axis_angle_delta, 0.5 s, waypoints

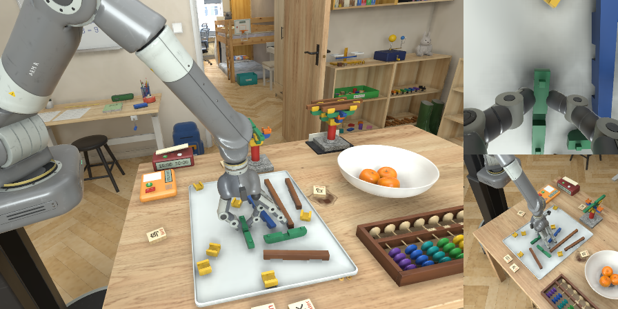R 540 -203 32, 5 -1 -100, 96 -26 5, 10, tips 0 -18 175, 30 106 171, 0 15 177, -30 108 170. Base. Camera 276 -743 552, 37 81 -45, 89 -44 -7

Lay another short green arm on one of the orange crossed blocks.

position: 0.5 0.9 5.2; rotation: -0.86 -0.43 -0.27 0.7; gripper: 0.0; thumb: 0.0 1.6 -0.7; index: 0.0 0.2 -0.2; middle: 0.0 -2.5 -1.2; ring: 0.0 -0.9 0.6
base: 0.0 0.0 0.0
